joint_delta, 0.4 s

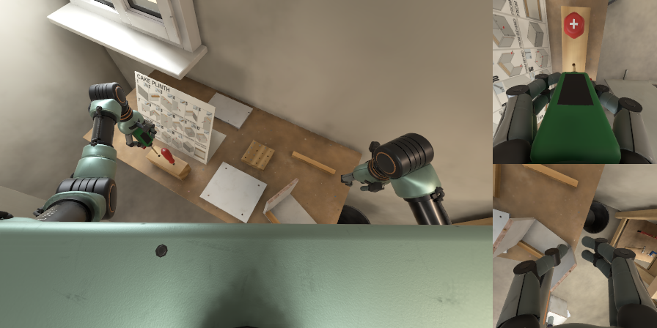R joints -17 35 138 26 -110 121, 324 -332 325, 10 -14 -98, -14 -98 13, 21, tips 0 -20 145, 12 18 147, -12 18 147. L joints 26 21 65 19 -94 -38, 541 403 216, -2 -2 -100, -87 50 0, 35, tips 0 26 145, 12 -27 146, -12 -26 146. Torso joints 929. Base. Camera 115 1 908, 42 0 -91, 1 -100 0

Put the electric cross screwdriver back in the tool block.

R499502500501501501499t500500500i500500500m500499500 L502496482495517496485t500458475i500533487m500534485 B500500500
